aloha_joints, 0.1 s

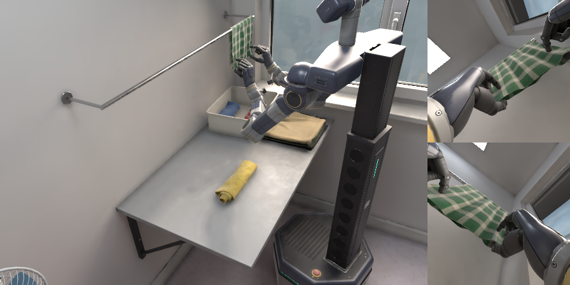R joints -1 39 24 52 136 -72 -140, 673 -200 1153, 86 39 32, -36 4 93, 17, tips 16 24 124, 16 69 125, 6 44 73, -10 40 65, -21 39 59. L joints 4 44 -70 61 -113 -73 114, 621 -21 1142, 94 9 32, 29 21 -93, 17, tips 16 -24 124, 16 -69 125, 6 -43 73, -10 -40 65, -22 -39 59. Torso joints 601. Base. Camera -543 1229 1808, 62 -55 -56, -70 -71 -7
[0.073, 0.763, -1.214, 1.073, -1.978, -1.280, 1.988, 0.18, 0.016, -0.024, 0.124, 0.016, -0.069, 0.125, 0.006, -0.043, 0.073, -0.010, -0.040, 0.065, -0.022, -0.039, 0.059, -0.009, 0.678, 0.418, 0.902, 2.371, -1.249, -2.437, 0.18, 0.016, 0.024, 0.124, 0.016, 0.069, 0.125, 0.006, 0.044, 0.073, -0.010, 0.040, 0.065, -0.021, 0.039, 0.059, 0.601, 0.000, 0.000, 0.000]

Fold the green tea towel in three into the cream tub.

[0.073, 0.764, -1.214, 1.073, -1.978, -1.279, 1.988, 0.23, 0.015, -0.021, 0.124, 0.015, -0.072, 0.125, 0.006, -0.043, 0.074, -0.010, -0.040, 0.065, -0.021, -0.038, 0.060, -0.009, 0.678, 0.418, 0.903, 2.371, -1.249, -2.437, 0.03, 0.016, 0.033, 0.122, 0.016, 0.060, 0.122, 0.006, 0.044, 0.070, -0.010, 0.040, 0.062, -0.020, 0.039, 0.056, 0.601, 0.000, 0.000, 0.000]
